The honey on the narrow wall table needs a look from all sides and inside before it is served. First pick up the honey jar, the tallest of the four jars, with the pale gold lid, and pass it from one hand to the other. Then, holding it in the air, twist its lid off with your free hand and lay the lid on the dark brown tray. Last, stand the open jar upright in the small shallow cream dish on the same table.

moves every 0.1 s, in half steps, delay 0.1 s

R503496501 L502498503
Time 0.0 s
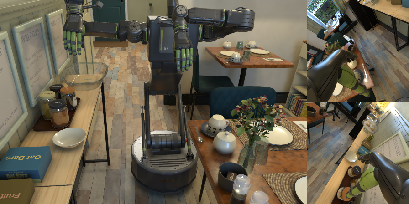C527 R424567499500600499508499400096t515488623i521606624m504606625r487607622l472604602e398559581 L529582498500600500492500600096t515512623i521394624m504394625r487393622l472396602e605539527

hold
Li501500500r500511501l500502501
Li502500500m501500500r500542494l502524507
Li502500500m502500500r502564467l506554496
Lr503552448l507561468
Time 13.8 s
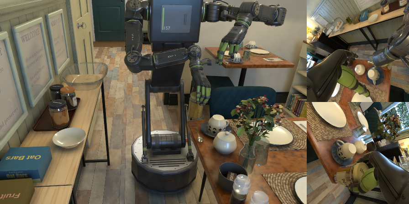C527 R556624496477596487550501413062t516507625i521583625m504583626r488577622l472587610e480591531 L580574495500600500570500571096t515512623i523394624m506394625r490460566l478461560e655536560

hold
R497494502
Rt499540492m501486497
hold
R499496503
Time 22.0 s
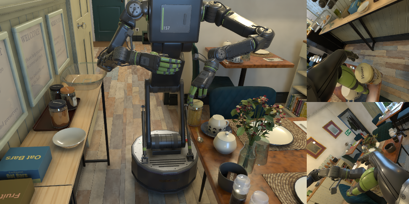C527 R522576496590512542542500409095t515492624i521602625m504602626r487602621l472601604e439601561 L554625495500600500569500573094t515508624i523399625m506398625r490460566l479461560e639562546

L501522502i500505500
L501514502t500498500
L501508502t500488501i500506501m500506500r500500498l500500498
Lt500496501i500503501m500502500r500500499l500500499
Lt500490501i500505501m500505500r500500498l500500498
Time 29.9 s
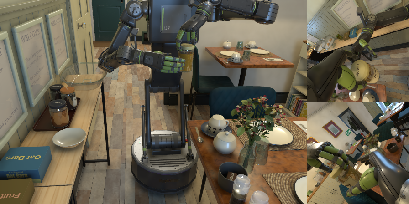C527 R528574497590512542542500409096t515491624i521603625m504602626r487602621l472601604e442602560 L537564502500600499582500557061t517490624i524414625m506415625r490457556l478458551e630530534

R530496515 L476494491
R527498514 L480494493
R522498513t500506500i500496500m500496500r500494500l500496502 L484494493
R516498511i500492500 L488494496497500499500
R510498508i500496500m500496500r500494500l500496502 L493494500
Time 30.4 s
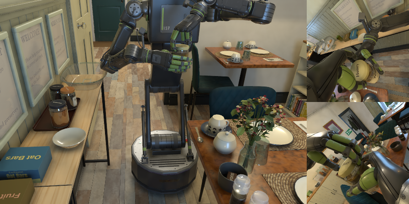C527 R535574500590512542542500409091t515495625i521600626m504601626r487599621l472598605e444603560 L531564499500600499582501557061t516490624i524414625m506415625r490457556l478458551e625530530

R505498504t500503500i501497500m500495500 L498494501
Rt500503500m500499500
Rt500510501i500495500m500498500
Rt500505501i500499500r500496500l501497501
Rt501516501i499493501m500494500r500495500l501496502
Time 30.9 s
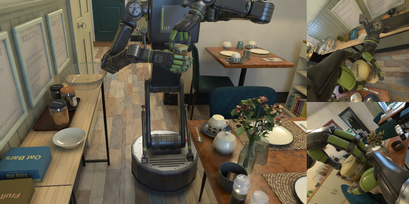C527 R536574501590512542542500409077t515503625i521593626m504596626r487595621l472596607e445603560 L530564499500600498582501557061t516490624i524414625m506415625r490457556l478458551e624530530

Rt500501500i500496500m500495500r500494500
Rt500494499i500497500m500495500r500494500l500496501
Ri500499499m500495500r500494500l500501500
Ri500498500m500495500r500495500
Ri500497500m500495500r500495500
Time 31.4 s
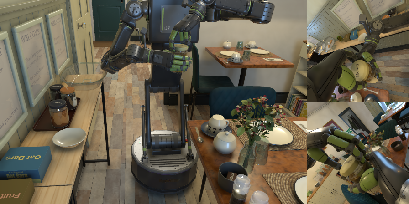C527 R536574501590512542542500409073t515501625i521589626m504589626r487586621l473591609e445603560 L530564499500600498582501557061t516490624i524414625m506415625r490457556l478458551e624530530

Ri500496500m500495500r500495500
Rm500495500r500495500
Ri500496500m500495500r500495500
Ri500496500m500495500r500495500
Ri500496500m500495500r500495500
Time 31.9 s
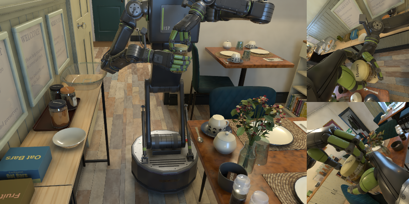C527 R536574501590512542542500409067t515500624i521583626m504581626r488578621l473593608e445603560 L530564499500600498582501557061t516490624i524414625m506415625r490457556l478458551e624530530

Ri500495500m500495500r500495500
Ri500495500m500494500r500501500
Ri500495500m500495500r500501500
Ri500494500m500495500
Ri500494500m500494500
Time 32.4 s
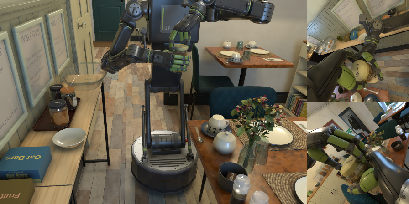C527 R536574501590512542542500409060t515500624i521576626m504573626r487577621l473593608e445603560 L530564499500600498582501557061t516490624i524414625m506415625r490457556l478458551e624530530

Ri501500500m500494500
Ri500501500m500494500
Rt500510501i500494499m500497499r500499500l500499500
Rt501526499i499485497m500494497r500497500l500498501
Rt502540494i499478494m500490495r500495499l500497501
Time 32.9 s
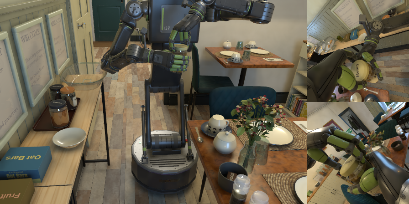C527 R536574501590512542542500409052t515504625i521573625m504568626r487576621l473591609e445603560 L530564499500600498582501557061t516490624i524414625m506415625r490457556l478458551e624530530

Rt502538494i499479494m500488495r500495499l500498501
Rt502533495i500478494m500487495r500495499l500497501
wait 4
Lt501459489
hold
hold
hold
Rt500531496i499479495l500499500
hold
hold
